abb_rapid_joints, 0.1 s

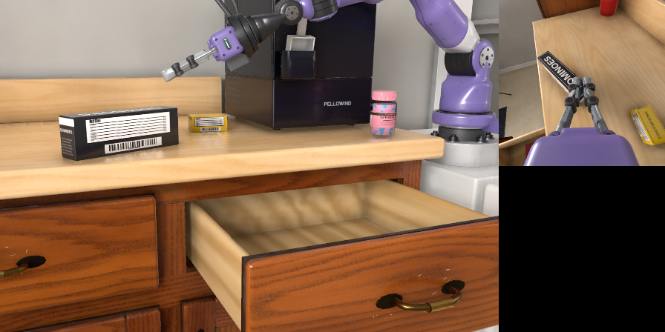R joints -8 48 63 23 8 9, 601 -16 1034, 85 -27 -45, -30 -95 0, 4. Camera 785 763 1061, -37 -90 -22, -93 38 0
MoveAbsJ [-8.1,47.8,63.3,23.0,7.6,9.3], vmax, fine, tool0;
g_MoveTo 4.2;

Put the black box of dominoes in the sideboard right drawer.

MoveAbsJ [-7.5,52.2,60.1,22.3,6.4,9.5], vmax, fine, tool0;
g_MoveTo 7.1;
